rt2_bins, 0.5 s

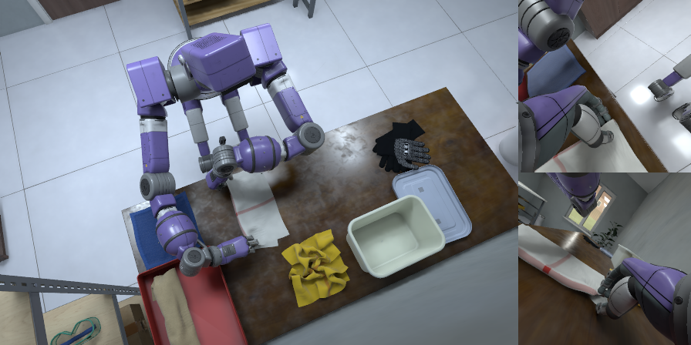R 636 -50 22, 0 43 -90, 0 90 43, 17, tips 15 31 124, 24 63 126, 7 64 125, -10 40 66. L 384 -51 21, 0 42 -91, -1 91 42, 18, tips 15 -30 124, 23 -63 125, 7 -63 125, -10 -40 66. Base. Camera 817 -68 1200, -33 11 -94, 33 95 0

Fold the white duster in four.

0 128 123 142 111 128 127 198 128 127 128 128 130 128 128 130 128 128 128 128 128 122 142 113 129 129 196 128 130 128 128 126 128 128 126 128 128 128 128 128 128 128
